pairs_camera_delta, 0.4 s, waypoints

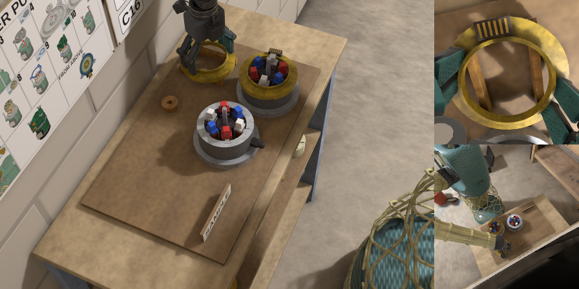R -23 -213 1430, 5 57 82, 80 -51 31, 98. Camera 1105, -5 -57 -82

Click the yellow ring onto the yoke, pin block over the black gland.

position x=-1 y=-10 z=-19 grip=-10
